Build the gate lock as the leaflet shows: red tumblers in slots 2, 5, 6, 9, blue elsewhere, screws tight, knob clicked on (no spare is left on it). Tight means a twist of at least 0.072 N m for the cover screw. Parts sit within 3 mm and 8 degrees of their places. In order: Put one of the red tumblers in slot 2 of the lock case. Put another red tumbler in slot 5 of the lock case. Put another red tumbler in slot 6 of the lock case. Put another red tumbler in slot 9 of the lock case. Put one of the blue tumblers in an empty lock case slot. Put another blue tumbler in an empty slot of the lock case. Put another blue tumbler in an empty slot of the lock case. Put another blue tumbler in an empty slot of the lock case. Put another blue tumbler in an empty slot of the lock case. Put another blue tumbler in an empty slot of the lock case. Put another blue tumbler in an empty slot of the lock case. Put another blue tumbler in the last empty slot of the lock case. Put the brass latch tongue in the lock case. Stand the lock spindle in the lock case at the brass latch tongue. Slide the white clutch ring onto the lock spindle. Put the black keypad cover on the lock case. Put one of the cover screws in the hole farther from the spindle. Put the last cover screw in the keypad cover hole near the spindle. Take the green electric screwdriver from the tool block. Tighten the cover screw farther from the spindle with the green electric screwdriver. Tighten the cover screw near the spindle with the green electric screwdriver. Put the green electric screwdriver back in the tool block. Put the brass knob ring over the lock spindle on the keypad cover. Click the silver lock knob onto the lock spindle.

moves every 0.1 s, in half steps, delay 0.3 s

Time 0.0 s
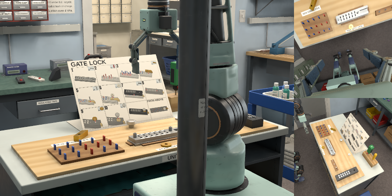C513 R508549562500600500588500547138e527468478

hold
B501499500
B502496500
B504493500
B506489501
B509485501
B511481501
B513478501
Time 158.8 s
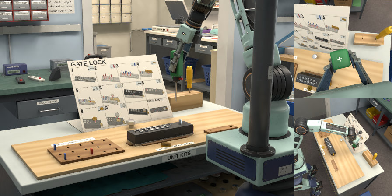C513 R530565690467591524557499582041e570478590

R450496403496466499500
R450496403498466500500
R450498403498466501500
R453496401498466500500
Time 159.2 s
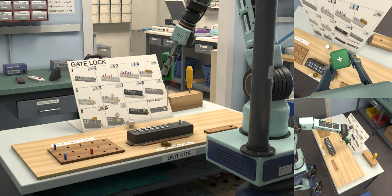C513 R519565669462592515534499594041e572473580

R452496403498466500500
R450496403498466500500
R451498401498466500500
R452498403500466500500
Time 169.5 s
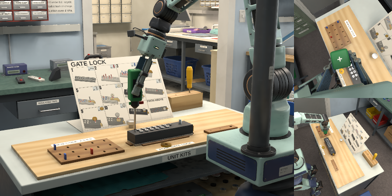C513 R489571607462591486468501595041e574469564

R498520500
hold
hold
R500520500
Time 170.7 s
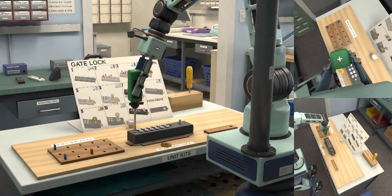C513 R489571606462591486466500594041e573469564

R500480500500490500500
R502472500
R503472503
R520480511500502500500
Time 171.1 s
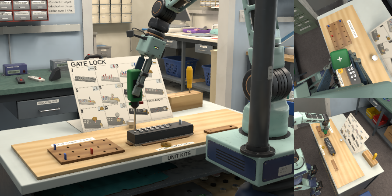C513 R489570607463592484461501592041e573469564

R540486522
R562492534500504500500
R576496544500506500500
R585498548500506500500
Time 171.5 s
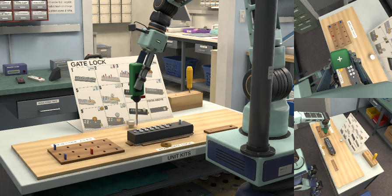C513 R491566608463592484461500592041e575469563

R588498551500506500500
R581500545500506498500
R567502537500504498500
R540508522500502498500
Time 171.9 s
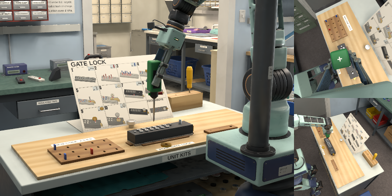C513 R508565618462591485464500593041e579468560

R518514511500502498500
R507514504
R504508501
R502502500
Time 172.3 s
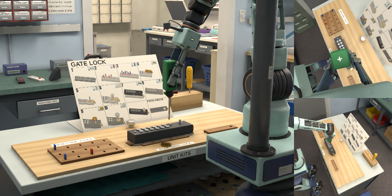C513 R520566624462591486467500594041e581468561

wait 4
R500500500
R501500502
R501504502
R502506500
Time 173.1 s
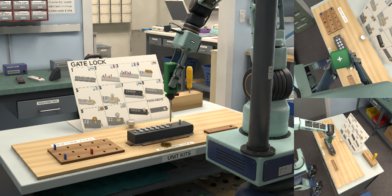C513 R521568625462592487467500594041e581468562

R500510498
R500510500
R500508500
R500498500
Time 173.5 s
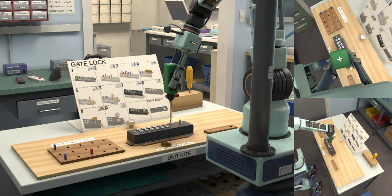C513 R521569625462592487467500594041e580468562

hold
hold
hold
hold
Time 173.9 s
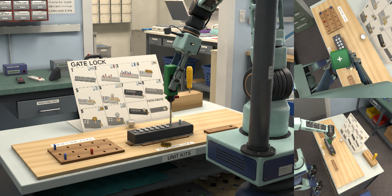C513 R521570625462592487467500595041e580468563

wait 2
R502504500
R502508500
R502514500
R500516500
R500518500
hold
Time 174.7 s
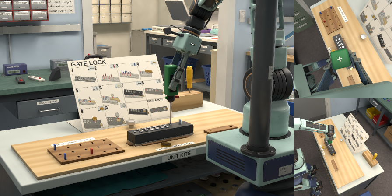C513 R521570625462592487467500594041e580468563

hold
hold
hold
R500518500
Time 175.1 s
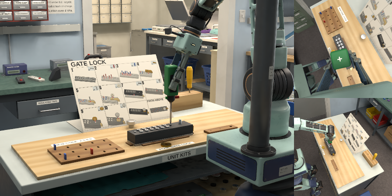C513 R521570625462591487467500594041e580468563

hold
hold
R498518500
hold
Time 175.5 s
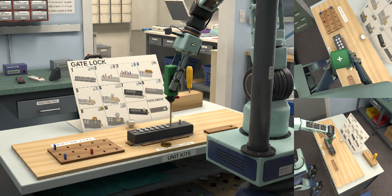C513 R521570625462591487467500594041e580468563

R500518500
hold
R500518500
hold
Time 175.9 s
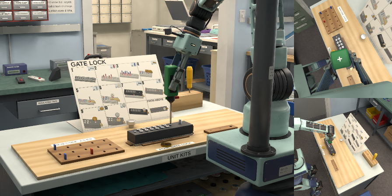C513 R521571625462591487467500594041e580468563

hold
R500518500
hold
R500518500
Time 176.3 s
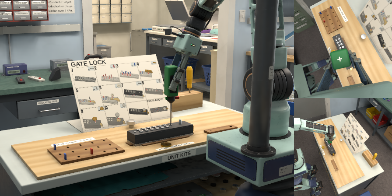C513 R521571625462591487467500594041e580468563

hold
R498518500
R500518502
R500518502
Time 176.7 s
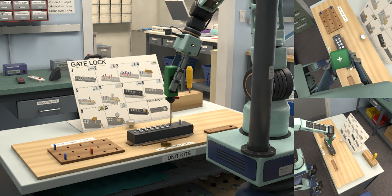C513 R521571625462591487467500594041e580468563

hold
hold
hold
R500510502500500500500
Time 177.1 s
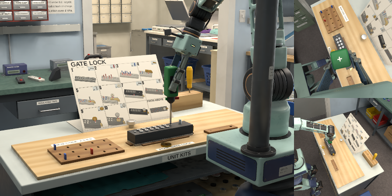C513 R521571625462592486465500594041e580468564

R500500500500494500500
R500490500500492500500
R500478502500492500500
R502460509500498500500
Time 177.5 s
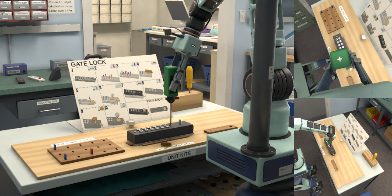C513 R521571625462591485464500593041e580468564

R507452522500506500500
R516464549500520500500
R522484576500530500500
R527498591500536502500
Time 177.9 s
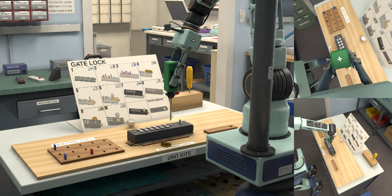C513 R521565627463592484461500592041e580468564

R527500591500536500500
R529500592500538500500
R527500589502538500500
R527500589502538500500
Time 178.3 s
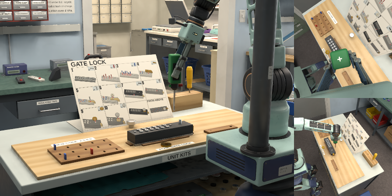C513 R526562643460591492483501599041e579469568

R527498589502538500500
R527500591500538500500
R527500591500536500500
R529500592502536500500
